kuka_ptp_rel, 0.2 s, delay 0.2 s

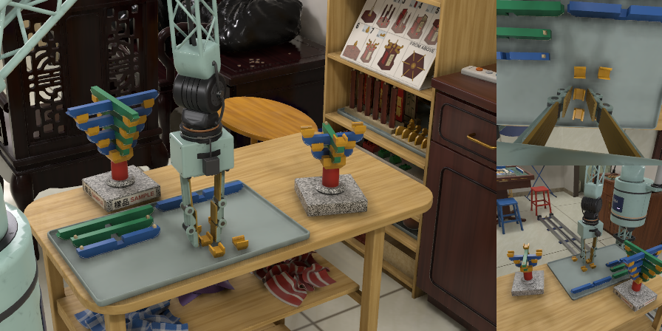R joints -31 60 115 1 5 -54, 607 348 36, 0 0 -100, 100 -10 0, 40. Torso joints 228. Base. Camera -79 -1015 923, 46 78 -43, 86 -51 -1

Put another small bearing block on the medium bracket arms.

PTP_REL {A1 0.00, A2 -0.27, A3 0.11, A4 -0.02, A5 0.16, A6 0.02}
GRIP(0.0)
